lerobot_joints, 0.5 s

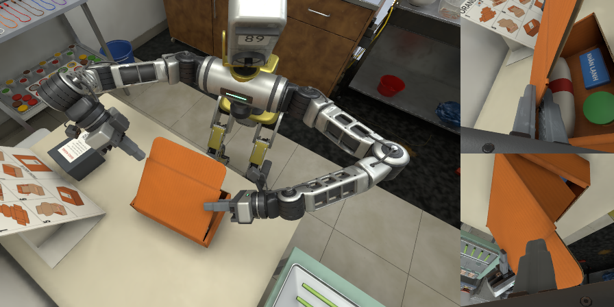R joints 102 42 -65 83 -60 98 -71, 456 -138 223, 0 56 -83, -82 -48 -32, 0. L joints 109 57 -105 106 -28 29 -110, 487 72 148, 28 -90 -33, -66 7 -75, 6. Torso joints 220. Base. Camera 642 175 728, -48 -17 -86, -38 93 3
{"right_j1.pos": 102.2, "right_j2.pos": 42.2, "right_j3.pos": -64.5, "right_j4.pos": 83.3, "right_j5.pos": -60.0, "right_j6.pos": 98.1, "right_j7.pos": -71.1, "right_grip.pos": 0, "left_j1.pos": 108.7, "left_j2.pos": 56.6, "left_j3.pos": -105.2, "left_j4.pos": 106.3, "left_j5.pos": -27.6, "left_j6.pos": 29.4, "left_j7.pos": -109.8, "left_grip.pos": 5, "t1.pos": 219.7, "forward.pos": 0.0, "left.pos": 0.0, "turn_left.pos": 0.0}

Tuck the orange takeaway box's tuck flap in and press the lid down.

{"right_j1.pos": 107.1, "right_j2.pos": 32.7, "right_j3.pos": -65.0, "right_j4.pos": 83.7, "right_j5.pos": -66.1, "right_j6.pos": 101.2, "right_j7.pos": -81.9, "right_grip.pos": 0, "left_j1.pos": 108.7, "left_j2.pos": 56.5, "left_j3.pos": -105.4, "left_j4.pos": 106.2, "left_j5.pos": -27.6, "left_j6.pos": 29.4, "left_j7.pos": -109.6, "left_grip.pos": 0, "t1.pos": 219.5, "forward.pos": 0.0, "left.pos": 0.0, "turn_left.pos": 0.0}
